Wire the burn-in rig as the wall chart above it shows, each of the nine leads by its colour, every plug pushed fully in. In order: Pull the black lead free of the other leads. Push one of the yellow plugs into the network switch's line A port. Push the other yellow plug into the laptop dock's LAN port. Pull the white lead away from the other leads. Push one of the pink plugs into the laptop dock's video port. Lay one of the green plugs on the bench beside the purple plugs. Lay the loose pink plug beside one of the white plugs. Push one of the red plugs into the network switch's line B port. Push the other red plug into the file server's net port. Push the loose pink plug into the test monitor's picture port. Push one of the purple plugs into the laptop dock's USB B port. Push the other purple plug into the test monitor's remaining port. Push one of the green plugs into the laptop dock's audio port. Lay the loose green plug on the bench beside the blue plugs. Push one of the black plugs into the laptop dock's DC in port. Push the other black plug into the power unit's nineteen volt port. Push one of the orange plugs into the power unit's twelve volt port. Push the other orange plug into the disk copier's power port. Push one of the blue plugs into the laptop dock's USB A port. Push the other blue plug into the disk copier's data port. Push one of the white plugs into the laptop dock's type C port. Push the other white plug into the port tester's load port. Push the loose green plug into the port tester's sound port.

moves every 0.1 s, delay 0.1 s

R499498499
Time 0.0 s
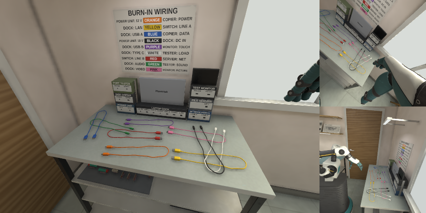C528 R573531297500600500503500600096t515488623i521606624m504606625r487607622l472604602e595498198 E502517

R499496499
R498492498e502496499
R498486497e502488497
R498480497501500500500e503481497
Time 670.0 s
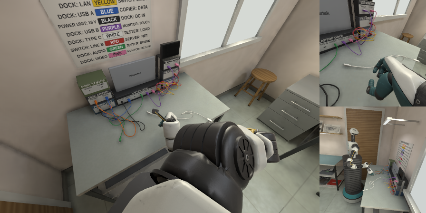C549 R507660357459587528556500583011t518529607i518565608m507543574r490540566l478539560e586602292 E444548

B474477500
B472475500
B470473499
B468472499
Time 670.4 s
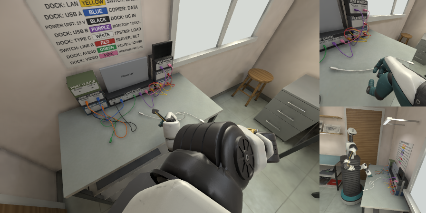C549 R507660356459587528556500583011t518529607i518565608m507543574r490540566l478539560e585602292 E444548

B467471500
B466470500
B466470500
B466470500
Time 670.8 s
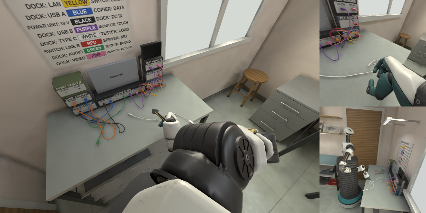C549 R507660356459587528556500583011t518529607i518565608m507543574r490540566l478539560e585603292 E444548

B467471500
B469472500
B471473500
B473475499
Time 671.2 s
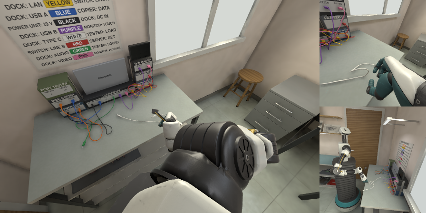C549 R507660356459587528556500583011t518529607i518565608m507543574r490540566l478539560e584603292 E444548

B475478499
B479482500
B483485500
B486487500
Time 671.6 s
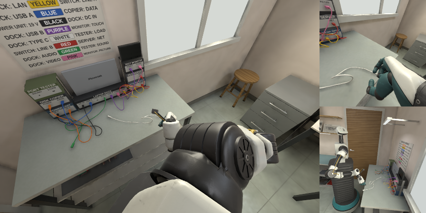C549 R506660356459587528556500583011t518529607i518565608m507543574r490540566l478539560e584603291 E444548

B490491500
B494495500
hold
hold
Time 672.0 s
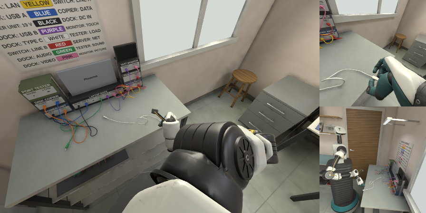C549 R506660356459587528556500583011t518529607i518565608m507543574r490540566l478539560e584603291 E444548

hold
E512499
E539498
E573497
